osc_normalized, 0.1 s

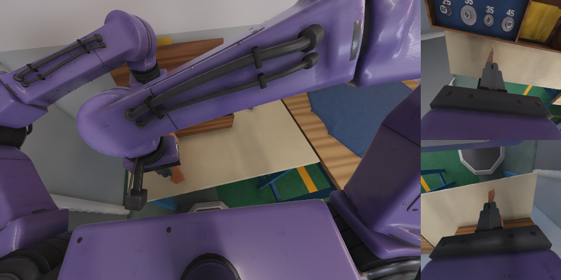R 241 94 250, 0 -1 -100, -13 99 -1, 2. L 456 121 250, 0 0 -100, 12 -99 0, 2. Base. Head -6 60. Camera 116 -6 607, 49 -5 -87, -10 -100 0

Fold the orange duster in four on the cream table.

[0.000, -0.006, -0.007, 0.000, 0.000, 0.000, 1.00, 0.003, -0.006, -0.010, 0.000, 0.000, 0.000, 1.00, 0.000, 0.000, 0.000, 0.000, 0.000]
